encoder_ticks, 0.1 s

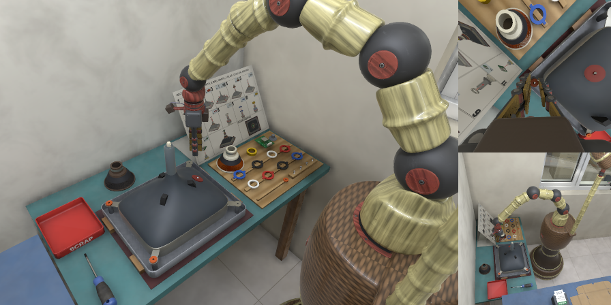R joints 4 38 28 73 0 41 138, 697 -41 118, -1 0 -100, -62 78 0, 18. Torso joints 228. Base. Camera 81 609 834, 45 -63 -63, -79 -61 5
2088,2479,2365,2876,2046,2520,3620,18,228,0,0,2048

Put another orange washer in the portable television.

2078,2518,2354,2836,2051,2524,3664,16,227,0,0,2048
